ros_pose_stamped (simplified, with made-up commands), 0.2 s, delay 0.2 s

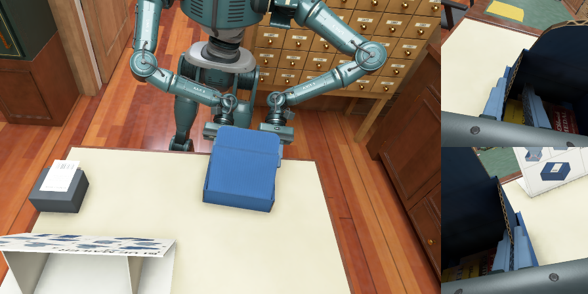R 485 89 106, 94 0 -35, -3 -100 -6, 2. L 468 270 128, 90 9 -43, 12 -99 5, 24. Base. Camera 1065 164 809, -67 -7 -74, -19 98 8
right_pose: {position: {x: 0.4846, y: 0.0890, z: 0.1057}, orientation: {x: -0.820, y: 0.028, z: -0.571, w: 0.018}}
right_gripper: {position: 0.0022}
left_pose: {position: {x: 0.4679, y: 0.2697, z: 0.1280}, orientation: {x: -0.843, y: -0.065, z: -0.534, w: 0.010}}
left_gripper: {position: 0.0243}
base: {forward: 0.0000, left: 0.0000, turn_left: 0.000}

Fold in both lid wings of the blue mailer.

right_pose: {position: {x: 0.4847, y: 0.0891, z: 0.1050}, orientation: {x: -0.820, y: 0.025, z: -0.571, w: 0.016}}
right_gripper: {position: 0.0000}
left_pose: {position: {x: 0.4484, y: 0.2723, z: 0.1373}, orientation: {x: -0.844, y: -0.064, z: -0.533, w: 0.010}}
left_gripper: {position: 0.0293}
base: {forward: 0.0001, left: 0.0001, turn_left: 0.000}
